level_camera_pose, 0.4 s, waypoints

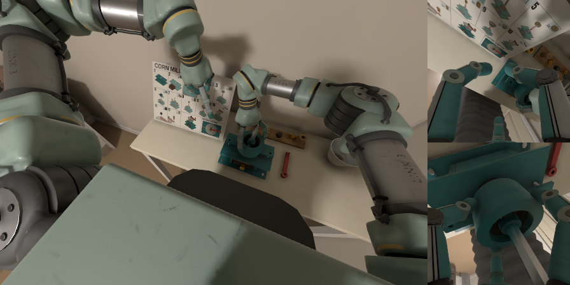R 145 500 326, 17 93 -33, 42 -37 -83, 89, tips 0 -42 146, 53 25 147, -53 24 147. L -39 339 424, 12 95 30, 68 -29 68, 78, tips 0 19 146, 17 -10 147, -90 -52 134. Base. Camera 639, 0 85 53, 100 0 0
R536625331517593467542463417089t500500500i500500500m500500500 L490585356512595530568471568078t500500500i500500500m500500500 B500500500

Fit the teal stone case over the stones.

R536627332516593467541463417075t500516496i447484485m551485487 L490585356512595529567470568079i501500499 B501500500
